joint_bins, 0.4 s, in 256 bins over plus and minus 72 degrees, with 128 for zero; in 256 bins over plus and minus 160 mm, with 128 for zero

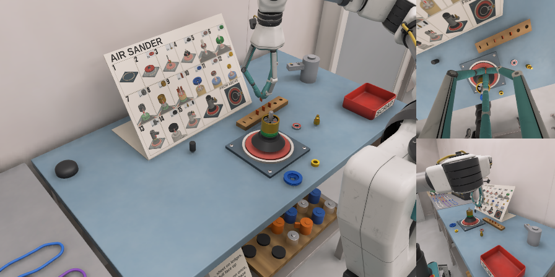R joints 105 52 -84 101 -82 102 8, 510 -205 142, 1 0 -100, -76 -66 -1, 1, tips 0 -7 199, 7 4 199, -5 3 200. Torso joints 281. Base. Camera -90 494 705, 60 -51 -62, -65 -76 -1

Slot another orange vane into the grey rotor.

134 128 127 144 136 127 185 0 128 128 128 128 128 128 128 128 128 128 128 128 128
